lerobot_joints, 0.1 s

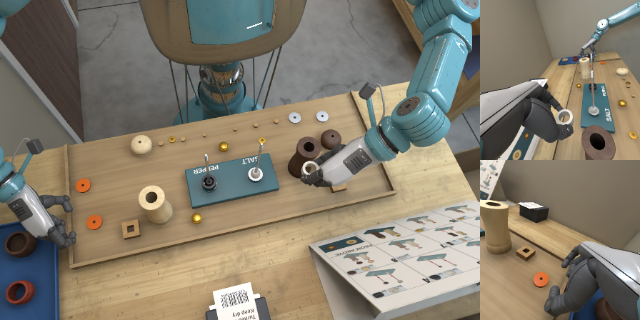R joints 14 66 -20 83 99 -42 -13, 470 -427 50, -2 40 -91, 100 9 2, 27, tips 16 18 107, 16 76 108, 6 44 74. L joints 70 34 -67 82 98 -62 -9, 505 79 155, -34 -25 -91, -59 81 0, 16, tips 15 -25 124, 15 -69 125, 7 -43 66. Torso joints 341. Base. Camera 734 -155 819, -39 13 -91, 24 97 4
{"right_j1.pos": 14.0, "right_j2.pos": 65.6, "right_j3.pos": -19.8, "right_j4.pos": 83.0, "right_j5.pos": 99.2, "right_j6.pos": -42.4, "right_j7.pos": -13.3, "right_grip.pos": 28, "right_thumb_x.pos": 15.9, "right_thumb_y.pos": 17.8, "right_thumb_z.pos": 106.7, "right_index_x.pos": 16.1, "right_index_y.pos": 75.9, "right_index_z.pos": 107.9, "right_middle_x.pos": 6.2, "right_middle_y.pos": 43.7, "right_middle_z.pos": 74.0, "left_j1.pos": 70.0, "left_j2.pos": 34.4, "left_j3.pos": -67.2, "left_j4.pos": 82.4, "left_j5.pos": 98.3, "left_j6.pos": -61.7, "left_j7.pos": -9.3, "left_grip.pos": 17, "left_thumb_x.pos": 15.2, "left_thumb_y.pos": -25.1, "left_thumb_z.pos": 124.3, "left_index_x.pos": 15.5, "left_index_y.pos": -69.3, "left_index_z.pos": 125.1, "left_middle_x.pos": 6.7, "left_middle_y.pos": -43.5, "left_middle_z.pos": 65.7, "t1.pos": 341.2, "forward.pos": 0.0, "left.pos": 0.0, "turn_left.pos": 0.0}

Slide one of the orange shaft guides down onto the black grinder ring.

{"right_j1.pos": 13.9, "right_j2.pos": 65.8, "right_j3.pos": -19.8, "right_j4.pos": 83.2, "right_j5.pos": 99.3, "right_j6.pos": -42.4, "right_j7.pos": -13.2, "right_grip.pos": 28, "right_thumb_x.pos": 15.7, "right_thumb_y.pos": 18.1, "right_thumb_z.pos": 106.6, "right_index_x.pos": 15.7, "right_index_y.pos": 75.6, "right_index_z.pos": 108.0, "right_middle_x.pos": 6.2, "right_middle_y.pos": 43.8, "right_middle_z.pos": 74.0, "left_j1.pos": 74.2, "left_j2.pos": 33.8, "left_j3.pos": -67.8, "left_j4.pos": 89.4, "left_j5.pos": 94.6, "left_j6.pos": -61.7, "left_j7.pos": 4.3, "left_grip.pos": 1, "left_thumb_x.pos": 16.1, "left_thumb_y.pos": -31.5, "left_thumb_z.pos": 122.8, "left_index_x.pos": 16.1, "left_index_y.pos": -62.9, "left_index_z.pos": 123.4, "left_middle_x.pos": 6.7, "left_middle_y.pos": -43.5, "left_middle_z.pos": 63.1, "t1.pos": 340.6, "forward.pos": -0.1, "left.pos": -0.1, "turn_left.pos": 0.0}
